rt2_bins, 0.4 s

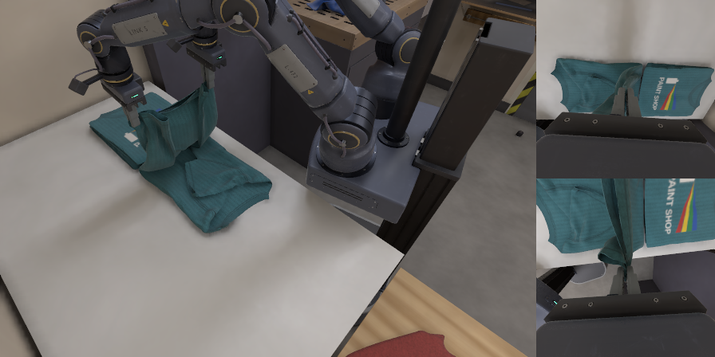R 488 183 264, 9 -3 -100, 97 -21 10, 5. L 540 419 264, 9 -2 -100, 97 -21 9, 3. Base. Camera -75 779 756, 34 -57 -75, -85 -52 0

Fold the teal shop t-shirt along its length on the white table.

0 109 131 113 128 123 128 240 110 132 113 126 123 128 253 128 128 128
